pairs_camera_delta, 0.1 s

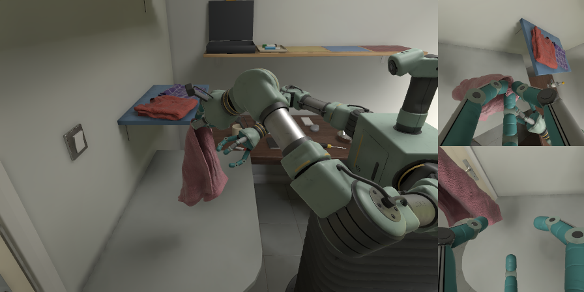R 28 35 972, -80 57 -20, -3 29 96, 74, tips 0 -45 147, 39 22 146, -39 23 147. L -52 -70 687, -53 16 83, -19 -98 7, 4, tips 0 10 148, 9 -4 148, -7 -7 147. Base. Camera 1543, -2 -88 -48

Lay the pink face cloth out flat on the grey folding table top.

R: position x=-3 y=+17 z=-23 rotation rx=-4.9 ry=-4.3 rz=-0.3 grip=+1 thumb thumb_x=+0 thumb_y=+0 thumb_z=+0 index index_x=+0 index_y=+0 index_z=+0 middle middle_x=+0 middle_y=+0 middle_z=+0 | L: position x=-24 y=-3 z=+4 rotation rx=+0.4 ry=-0.3 rz=-0.4 grip=+8 thumb thumb_x=+0 thumb_y=-20 thumb_z=-11 index index_x=-23 index_y=+13 index_z=-16 middle middle_x=+20 middle_y=+14 middle_z=-15 | base forward=+0 left=+0 turn_left=+0.0
